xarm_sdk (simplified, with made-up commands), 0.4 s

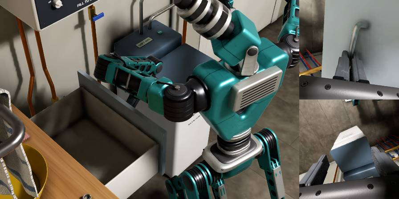R 379 -195 1018, 0 0 -100, 0 100 0, 94. L 388 211 772, -18 70 -69, -16 67 73, 10. Camera -669 788 2041, 59 -38 -71, -54 -84 0
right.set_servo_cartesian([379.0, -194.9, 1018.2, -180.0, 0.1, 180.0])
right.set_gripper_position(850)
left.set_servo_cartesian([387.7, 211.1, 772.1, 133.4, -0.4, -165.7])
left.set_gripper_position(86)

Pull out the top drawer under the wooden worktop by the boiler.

right.set_servo_cartesian([380.1, -194.8, 1018.1, -180.0, 0.0, 180.0])
left.set_servo_cartesian([407.9, 145.9, 770.3, 134.7, 0.4, -166.0])
left.set_gripper_position(1)
